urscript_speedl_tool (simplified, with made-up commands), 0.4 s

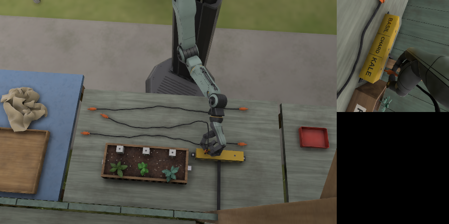R 180 1359 291, -64 45 -62, 72 6 -70, 3, tips 24 40 129, 24 69 131, 8 54 75, -14 52 67. Base. Camera 1457, 0 94 35, 100 0 0

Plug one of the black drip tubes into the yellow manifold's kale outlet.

speedl(in_tool([0.025, 0.003, 0.011, 0.01, -0.01, -0.01]), a=5)
rq_move(255)
set_thumb([0.000, 0.000, 0.000])
set_index([0.000, 0.000, 0.000])
set_middle([0.000, 0.000, 0.000])
set_ring([0.000, 0.000, 0.000])
set_base([0.000, 0.000, 0.000])
